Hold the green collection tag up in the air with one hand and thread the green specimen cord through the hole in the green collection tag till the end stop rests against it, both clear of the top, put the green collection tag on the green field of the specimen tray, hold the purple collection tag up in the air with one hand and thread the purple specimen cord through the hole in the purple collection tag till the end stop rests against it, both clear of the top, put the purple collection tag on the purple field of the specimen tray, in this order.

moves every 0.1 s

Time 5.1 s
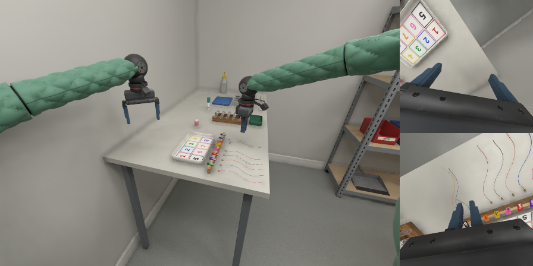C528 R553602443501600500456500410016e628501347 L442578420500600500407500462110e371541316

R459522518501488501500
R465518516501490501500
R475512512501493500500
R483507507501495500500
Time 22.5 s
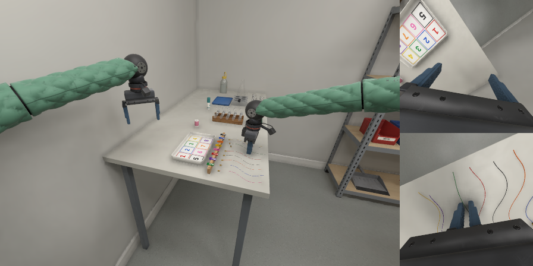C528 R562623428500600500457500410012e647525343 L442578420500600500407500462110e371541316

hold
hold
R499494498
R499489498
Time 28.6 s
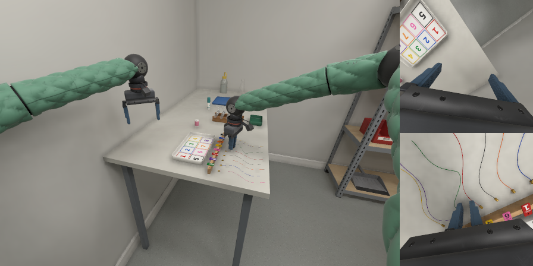C528 R542621435500600500442500418016e626513355 L442578420500600500407500462110e371541316

R505498505
R505498506
R505499507
R505499506
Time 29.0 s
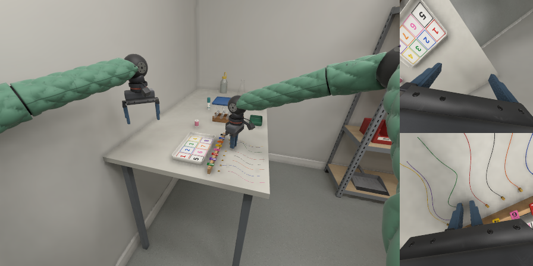C528 R544621438500600500442500418016e627513355 L442578420500600500407500462110e371541316

R505498505
R504494504
R502488503
R501483501
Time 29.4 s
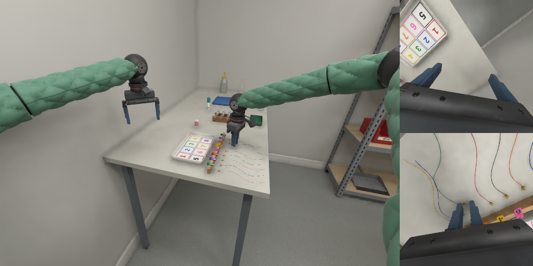C528 R545619440500600500442500419016e627513355 L442578420500600500407500462110e371541316

R501478501
R501476501
R501479501
R501485500
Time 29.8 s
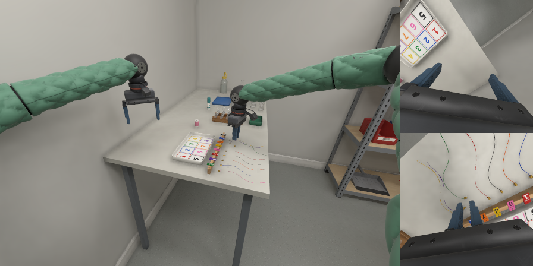C528 R546611441500600500442500419016e628511353 L442578420500600500407500462110e371541316

hold
R499496499
R499497499
hold
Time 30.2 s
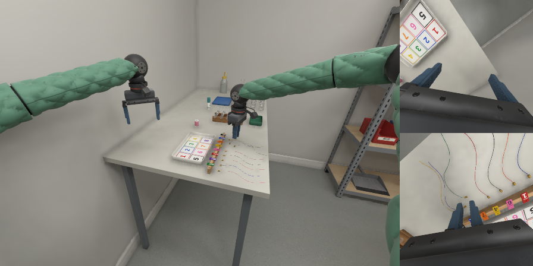C528 R546609441500600500442500419016e628510353 L442578420500600500407500462110e371541316

hold
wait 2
R496495495499499499512 L502498500499498499460
R491492490498498497500 L504497502498496499460
R483487483497497495500 L508495506496493498460
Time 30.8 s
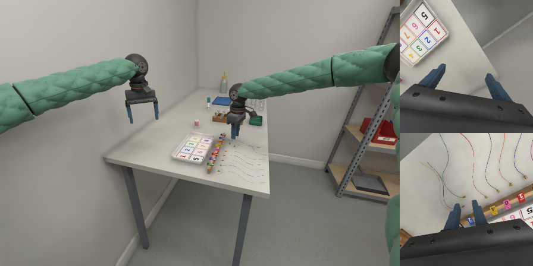C528 R544608439502600499443500418028e626509353 L443578421501600498408500460082e372541317

R477482477496496493500 L513494509494489497460
R471478472495494491500 L517493513493486495464
R467475468494493490500 L521492517493484493500
R466474467494494490500 L521492519494484492500e540506521
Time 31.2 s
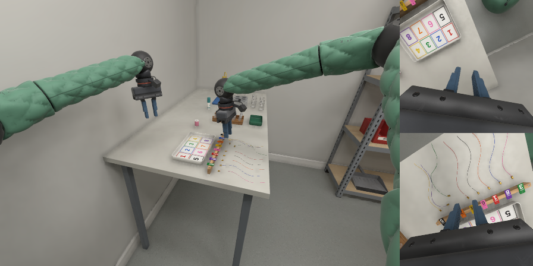C528 R533600428515599492450501413028e615499354 L450575427510599489418501442027e384542323

R467474467494494490500 L522492519494484492500e541504519
R468474467494493489500e464494513 L521491518494484492500
R468474468494494489500e467501515 L521491516494484491500
R467474468495494489500e461495513 L520492516494484491500
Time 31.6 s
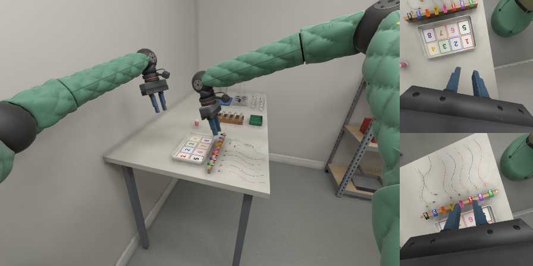C528 R521590416529595487458501409028e603493357 L458573435523596484433504426027e397542329

R466474468495493489500e460495512 L519492515494485491500
R469476471496494490500e466503514 L516491512494486492500
R474479474496495491500e468503512 L514492509495488494500
R482484481497497493500e475505510 L510494504496492496500
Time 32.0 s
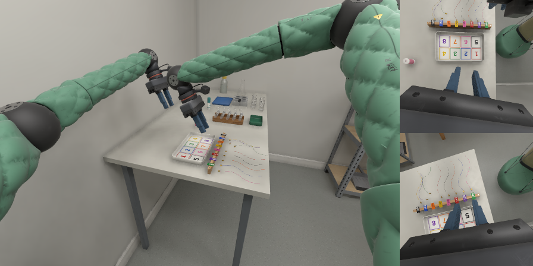C528 R506579402546587484467500405028e590490359 L467570442540590481453503412027e407543333

R487488486498498495500e483511511 L506495499496495497500
R493493493499499498500e490512510
R497497497e493509508
L499499498500500500500
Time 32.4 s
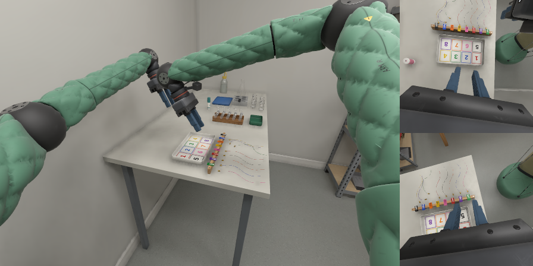C528 R502576399550585484469500405028e587491361 L469569442543588480457500410027e409544333

hold
hold
hold
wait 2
L500497496
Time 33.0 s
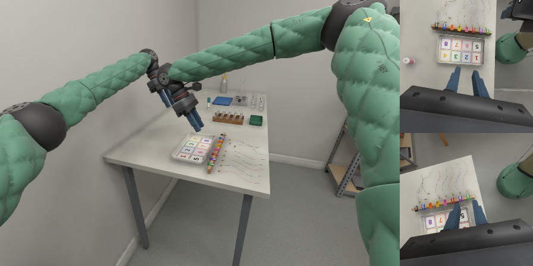C528 R502577399550585484469500405028e587492361 L468569442543588480457500410027e409544333

hold
L499497497
hold
hold
hold
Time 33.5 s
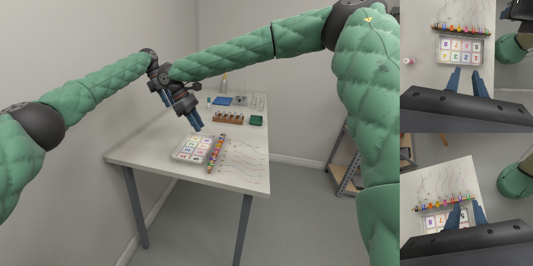C528 R502577399550585484469500405028e587492361 L468568442543588480457500410027e409544333

R499501499 L500501498
R499506498e493513505 L500506498e516511504
R499512498e493521505 L499513498e516518504
R500518499e494526505 L499519498e516523504
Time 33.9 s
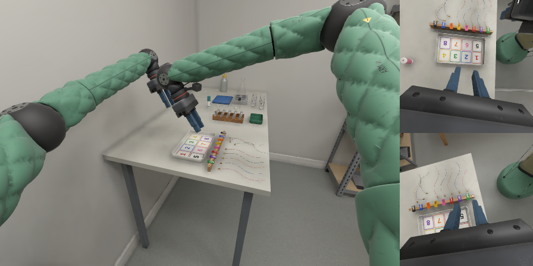C528 R502577399550585484469500405028e587492362 L468569442543588480457500410027e409544333

R500523499e493528506 L499523498e514525504
R500524499e493528506 L500525497e513527504
R499521499e493527505 L499521497e514525504
R499520498e493528505 L499520497e515525504
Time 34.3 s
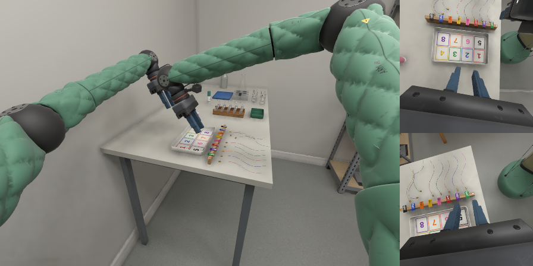C528 R502578399550585484469500405028e587491362 L468570442543588480457500410027e408543333

R500519498e494528505 L500519498e516525504
R500519498e494527505 L500519498e516524505
R500518499e494526505 L500518498e516523504
R499519499e494527505 L499520498e515524504
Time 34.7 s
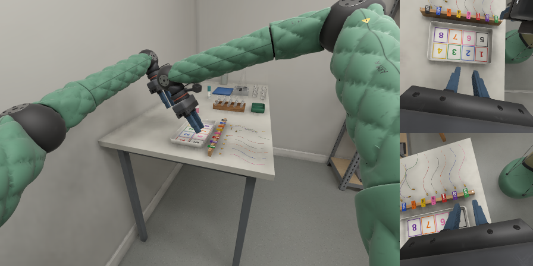C528 R502578399550585484469500405028e587491362 L468570442543588480457500410027e409543333

R499520499e493527505 L499521498e514525504
R500521498e494528505 L499521498e514525504
R500520499e494527505 L500519498e515524504
R500517499e494526505 L500516498e515522504
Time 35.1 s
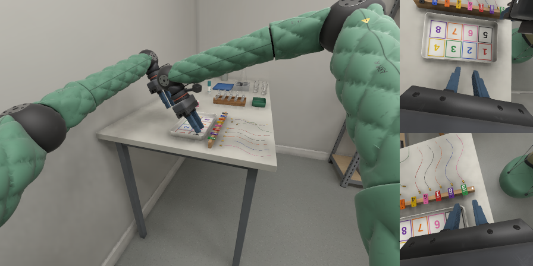C528 R502578399550585484469500405028e587491362 L468570442543588480457500410027e409543333

R499512498e495524504 L500512498e516519504
R499505498e495517504 L499506498e515513504
hold
hold
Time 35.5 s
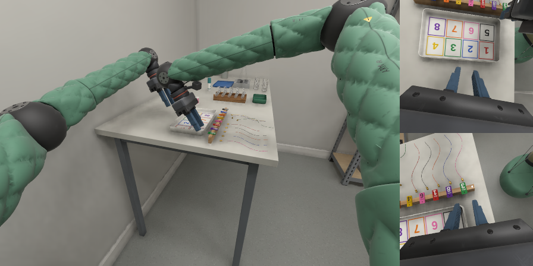C528 R502576399550585484469500405028e587492361 L468568442543588480457500410027e409544334

hold
R500500499
hold
R502500499 L500499498
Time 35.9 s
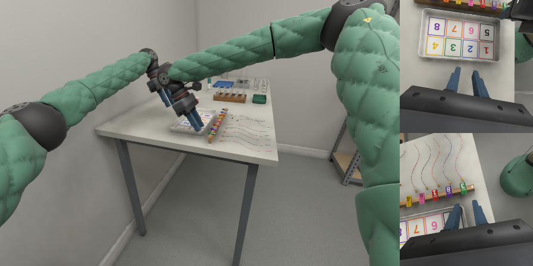C528 R502577399550585484469500405028e587492362 L468569442543588480457500410027e410544334

R505502497500499500500
R509505496
R512507496
R512507496
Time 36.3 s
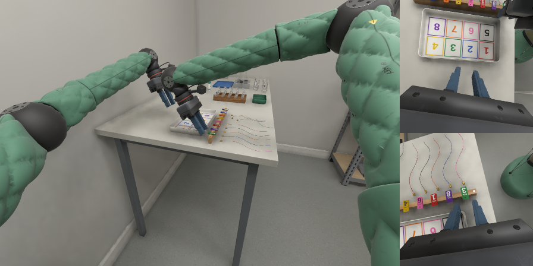C528 R507580398550585484470500405028e590493361 L468569442543588480457500410027e409544334

R510506495500500499500
R507504496
R504501498
R502500498
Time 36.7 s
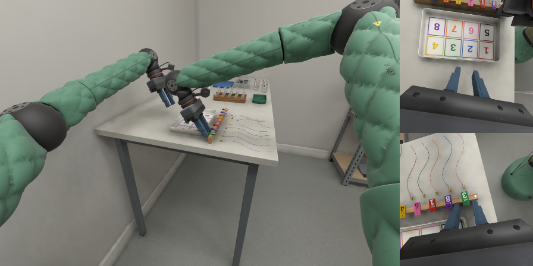C528 R509581397551585484470500405028e593493361 L468569442543588480457500410027e409544334

hold
R500499499500500500496
hold
hold
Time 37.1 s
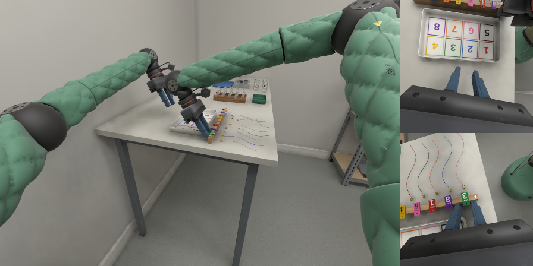C528 R510582397551585484470500405024e593494361 L468569442543588480457500410027e409544334

R500499499500500500496
hold
R500499498500500500496
hold
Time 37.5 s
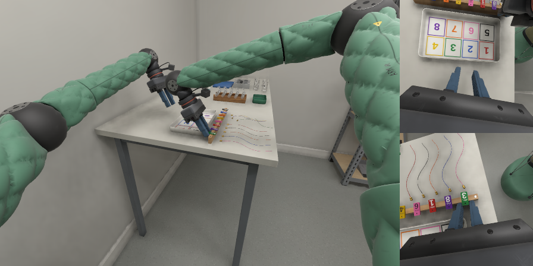C528 R510582397551585484470500405016e593494361 L468569442543588480457500410027e410544334

R500499498500500500496
hold
R500498499
hold
R500498499501500500496
hold
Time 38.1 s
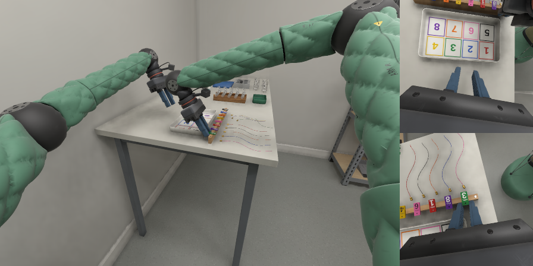C528 R510582397550585484470500405015e594494361 L468569442543588480457500410027e409544334

hold
R499493499 L500498499
R499486499500501501500 L502498500501499499500
R499482501500504502500 L504498498500498499500
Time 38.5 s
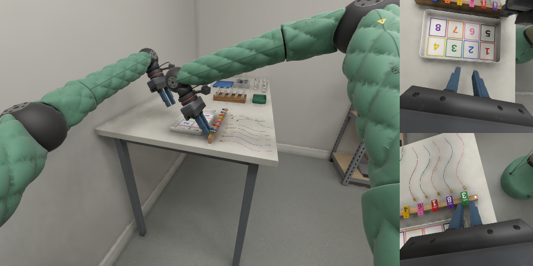C528 R510578397549585484469500405015e594493360 L469568443544588481458501409027e410544334

R500481504501507503500 L506498495499498499500
R503485507501512502500 L511497495498497498500
R506490509501516502500e503509504 L515497496498495497500
R509494510500518501500 L518496496499494496500
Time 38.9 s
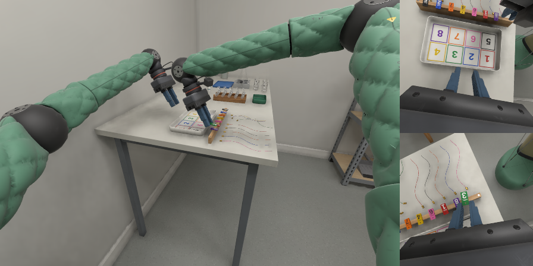C528 R511573401542587476450500413015e597492359 L474568442548586481463500407027e410545334

R511496509500518501500 L518496496499493496500
R510495509500519500500 L518495496499493496500
R511494509500519500500 L518495496499494495500
R511494509499519500500 L518496496499494495500e508506504
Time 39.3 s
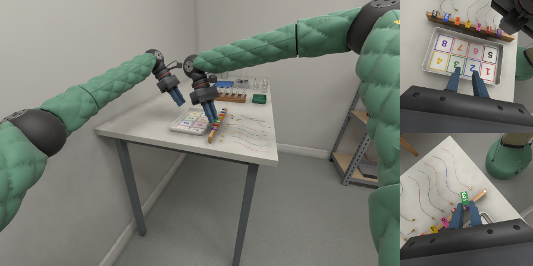C528 R516571406533587464428499431015e601493358 L482566441555582484472500404027e408548334

R512495509499519500500 L519496496499494496500
R512495509499518499500 L519495496499494496500
R512493509500519499500 L519496496499493495500
R513493508499519499500 L518496496499493495500
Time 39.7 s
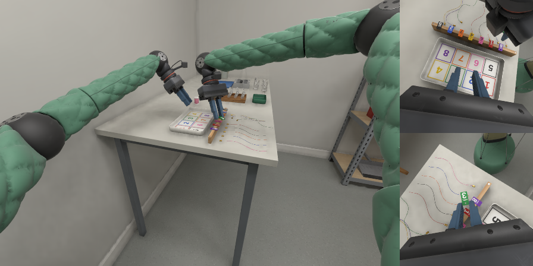C528 R522570410522587455411499454015e605494357 L491566440561579489482500402027e406550333

R513493508499518499500e506510503 L518495496499494495500
R513493508499518498500 L519495497500494496500
R514493508499518498500 L518496497500494496500
R513494508499518499500 L518495496500494495500
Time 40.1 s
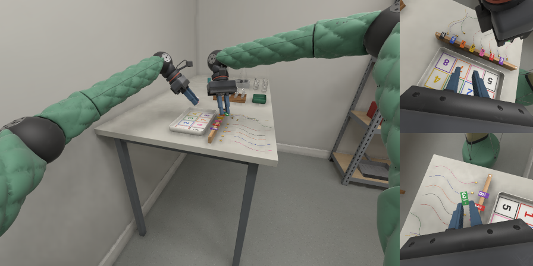C528 R528567414511585449402500480015e610495355 L499564439566575494491500400027e405552333

R512494509499518500500 L518496497500493495500e505506503
R510495510499518500500 L518496497500494496500
R510495511500519500500 L517495497500494496500
R510495511501519499500 L517496497500494495500
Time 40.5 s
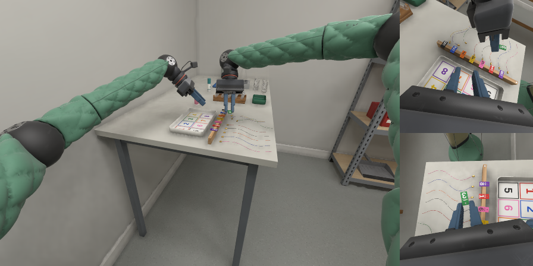C528 R532567419496585447400500508015e616497353 L507564438571570500500500400027e404555333

R510494511501519500500e506509500 L518495497500493495500
R510494511500519500500e506510501 L518495497500493495500
R511495511500518500500 L518495497501494496500
R510495511501518500500 L517495497501494496500
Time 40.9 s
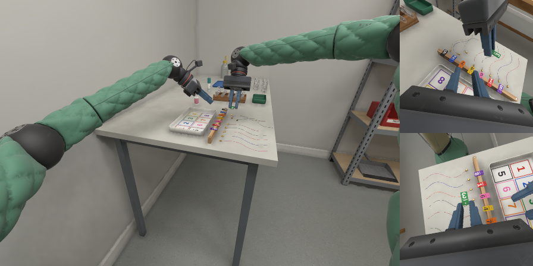C528 R537565425482585450406500535015e621498350 L515562438575565508510500401027e403557333

R510495511500519500500 L518496497500494495500
R510495512500519500500 L517495497501494495500
R510495513500519500500 L518495497501494496500e505504503
R511495512501518500500 L517495497501493496500
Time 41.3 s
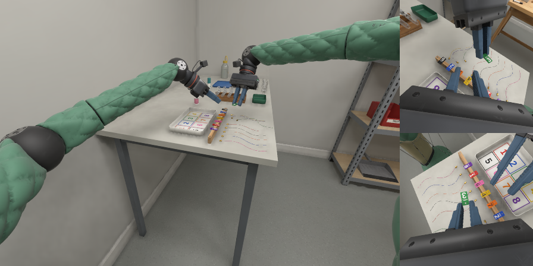C528 R541564430470585456418500558015e626499347 L522561437578561514518500402027e403558333

R511494512501518500500e510513501 L518495497501493496500
R511495512500519500500e513519502 L518495497501494495500
R511496513500520500500e510515501 L518495498501494495500
R511495513500519500500 L517496498501494496500
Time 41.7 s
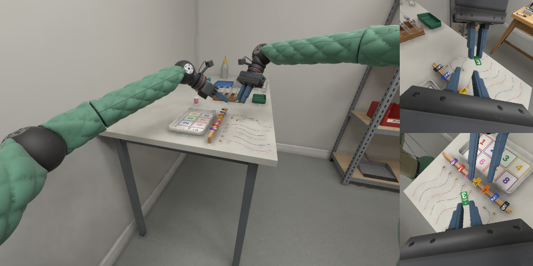C528 R546562436459585467438500578015e633503345 L530560437580556523528499404027e403558333

R510494512501518500500 L516495498502494496500
R509494510501516500500 L517495498502494496500
R508495508500513500500 L517496499501495497500
R506497506500509500500 L516497502501497498500
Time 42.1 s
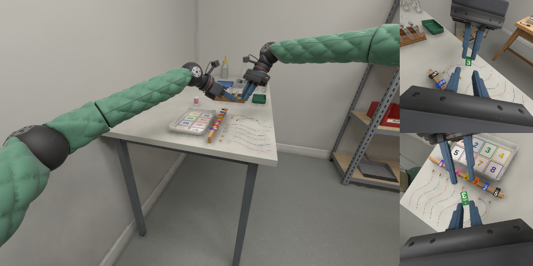C528 R550560442451585478460500592015e637503342 L538558437580551531536500407027e405558334

R503498503500505500500 L516498503
L515498504e521500505
L513497504500499500500e519499506
L510497502
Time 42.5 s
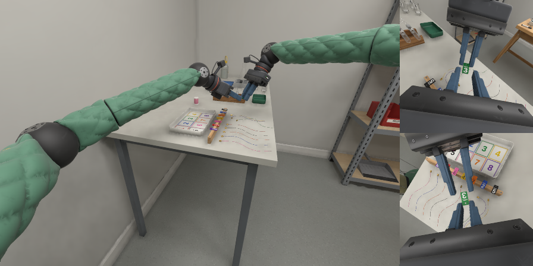C528 R551561442451585480462500593015e637503341 L545559439580550532537499407027e411557335

L506499500
hold
L500498499
hold
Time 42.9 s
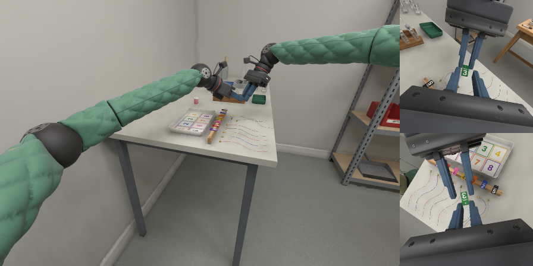C528 R551561442451585480462500593015e637503341 L546559440580550532537500407027e412557336

hold
hold
R500498499
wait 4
L499498500
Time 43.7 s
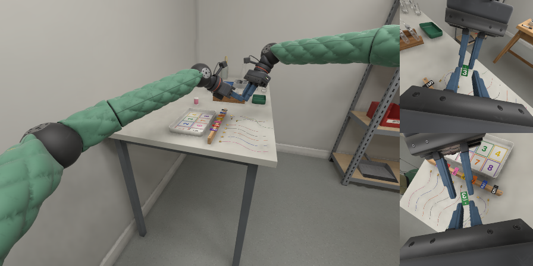C528 R551561442451585480462500593015e637503341 L546559440580550532537500407027e413557336

L499498501500500500496
L499498500
L499498499
L499498499501500500496
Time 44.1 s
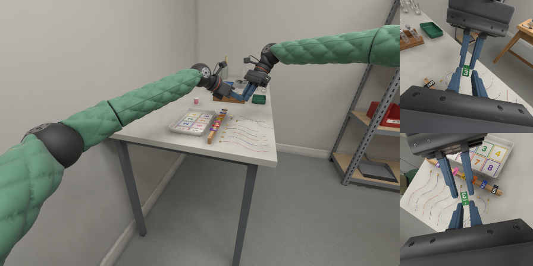C528 R551561442451585480462500593015e637503341 L545559440580550532537499407023e413557336

hold
L499498499500500500496
hold
L500498498500500500496
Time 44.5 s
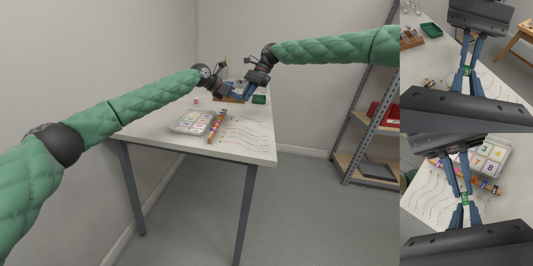C528 R551561442451585480462500593015e637503341 L545559441580550532537500407014e413557336

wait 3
L500498498500500500496
hold
hold
R499498499500501500510
R499498499500501500507
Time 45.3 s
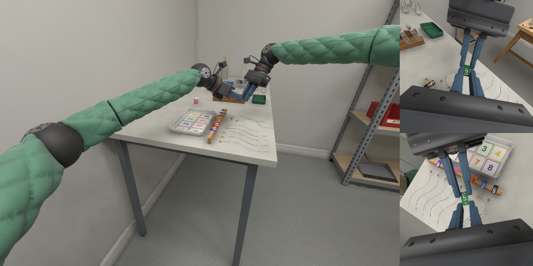C528 R551561442451585480462500593016e637503341 L545559441580551532538500407014e413557336

hold
hold
L499498499
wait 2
R502497499 L497498498
R505497499501500499500 L495498496501500499500
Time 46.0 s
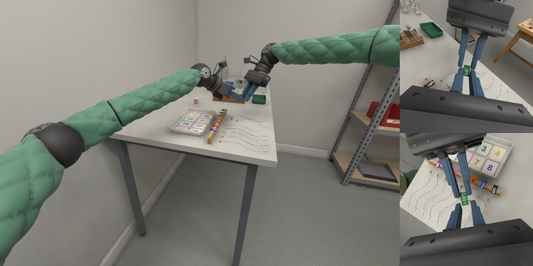C528 R551561443451585480463500593022e637503341 L545559440580551532537500407014e413557336

R507498500501498498500 L489498494501502499500
R507500501502497497496 L483499493502504499500
R505504500503495495500 L476501493503508498500
R502506499504491492500 L471503491503511497500
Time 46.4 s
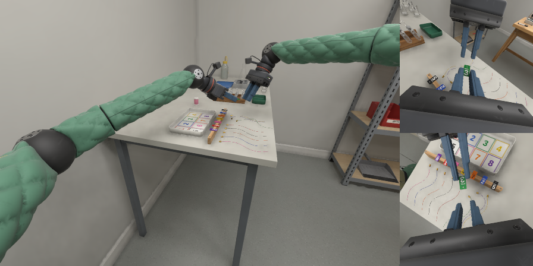C528 R554562443455587480458499591018e637502341 L538560438583548529531502405014e407563334

R497508498505489490500 L466504491504514497500e491533496
R494510498505488490500 L463504491505516496500e492530496
R494510498506488490500 L463504491504516496500e496530496
R494509498507488490500 L463504490504516496500e499528497
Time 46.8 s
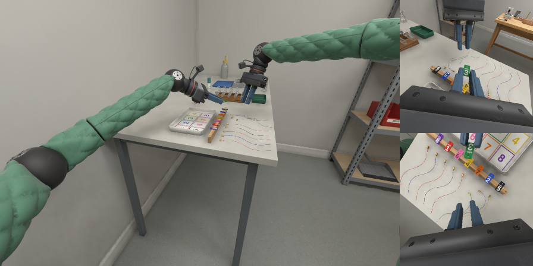C528 R552566443472594481443500582018e631498343 L523561435590542512510507401014e400574331

R494509498508488490500 L464505490504516495500e500524497
R494510498508488490500 L462505491503517495500
R493509499508488491500 L462505491503517495500
R494510499508488492500 L463504491503516495500
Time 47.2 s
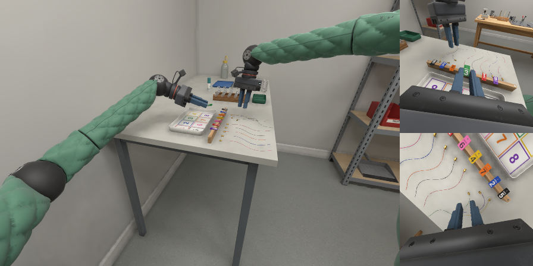C528 R550571443489599489429500571018e626494344 L507564431593536492487513402014e398582329

R494509499509488492500 L465504491502515495500
R494507499508490493500 L469503491502514496500
R496504499506493496500 L478502493501510497500
R497502499504495497500 L485501496501507498500
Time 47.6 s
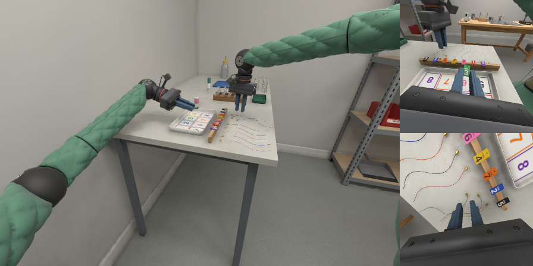C528 R548575443499600499419500559018e624491344 L494566428592530475470517406014e398586329

L494499497
R499499499
hold
hold
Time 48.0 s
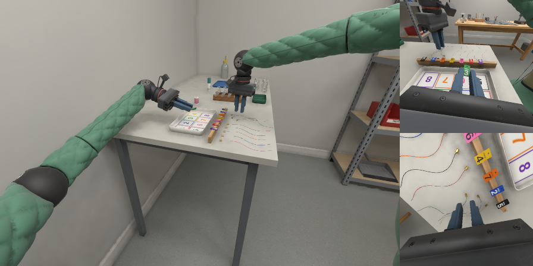C528 R548576443501600500418500558018e623491344 L492567428592529473467518407014e398586329

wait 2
R498502497
R497508494
R495515492
R494519491500500501500
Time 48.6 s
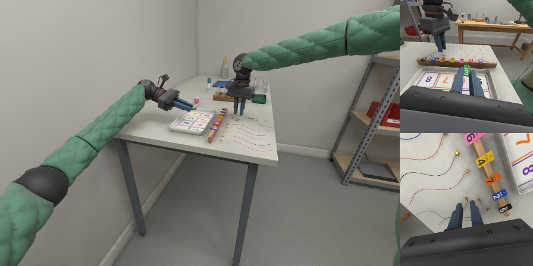C528 R547579442501600500418500558018e623492345 L492567428592529473467518407014e399586329

R496517493
R498512496
R499507497
R499504498
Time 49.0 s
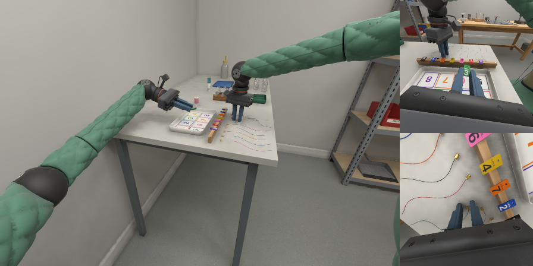C528 R545586440500600500418500558018e624493346 L492567428592529473467518407014e398586329

hold
R500500499500500500496 L499499499
L499499499
hold
